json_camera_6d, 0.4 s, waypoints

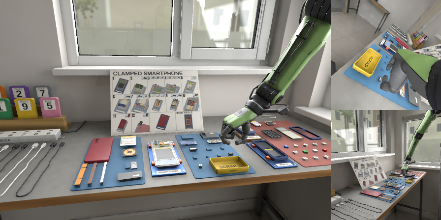R 237 126 679, -11 95 31, -98 -5 -20, 9, tips 17 29 107, 18 64 107, 6 43 74, -10 40 66. Base. Camera 375, 2 -95 -32
{"arm": {"position": [0.237, 0.126, 0.679], "rotation": [0.175, 0.320, -0.931, -0.979, -0.047, -0.200], "gripper": 0.009, "thumb": [0.017, 0.029, 0.107], "index": [0.018, 0.064, 0.107], "middle": [0.006, 0.043, 0.074], "ring": [-0.010, 0.040, 0.066]}, "base": [0.000, 0.000, 0.000]}

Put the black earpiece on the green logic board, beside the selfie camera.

{"arm": {"position": [0.236, 0.165, 0.692], "rotation": [0.176, 0.320, -0.931, -0.979, -0.046, -0.201], "gripper": 0.009, "thumb": [0.017, 0.029, 0.107], "index": [0.018, 0.064, 0.107], "middle": [0.006, 0.043, 0.074], "ring": [-0.010, 0.040, 0.066]}, "base": [0.000, 0.000, 0.000]}
